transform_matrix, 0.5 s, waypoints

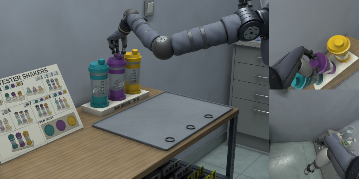R 589 -30 449, 0 0 -100, 100 0 0, 96, tips 15 -12 123, 21 106 124, 4 106 125, -13 107 122, -28 104 102. L 529 642 257, 0 0 -100, -87 -50 0, 25, tips 15 -25 124, 25 -64 126, 7 -66 125, -10 -43 56, -22 -42 51. Base. Camera -1439 1007 738, 93 -21 -31, -22 -98 0
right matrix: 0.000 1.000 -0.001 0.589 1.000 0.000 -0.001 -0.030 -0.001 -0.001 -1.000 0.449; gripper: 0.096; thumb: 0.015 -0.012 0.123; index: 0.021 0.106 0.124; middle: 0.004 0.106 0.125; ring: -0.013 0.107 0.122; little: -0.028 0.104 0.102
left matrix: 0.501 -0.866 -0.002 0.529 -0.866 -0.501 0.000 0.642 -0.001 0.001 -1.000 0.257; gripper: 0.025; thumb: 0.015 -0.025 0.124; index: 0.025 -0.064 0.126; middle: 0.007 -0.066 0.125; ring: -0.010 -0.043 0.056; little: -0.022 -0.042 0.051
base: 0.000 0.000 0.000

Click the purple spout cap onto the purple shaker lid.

right matrix: 0.000 1.000 0.000 0.588 1.000 0.000 0.000 -0.030 0.000 0.000 -1.000 0.449
left matrix: 0.501 -0.865 -0.005 0.533 -0.865 -0.501 -0.001 0.617 -0.002 0.005 -1.000 0.290; gripper: 0.042; thumb: 0.015 -0.018 0.124; index: 0.024 -0.075 0.126; middle: 0.007 -0.075 0.125; ring: -0.010 -0.041 0.062; little: -0.022 -0.041 0.054
base: 0.000 0.000 -0.001
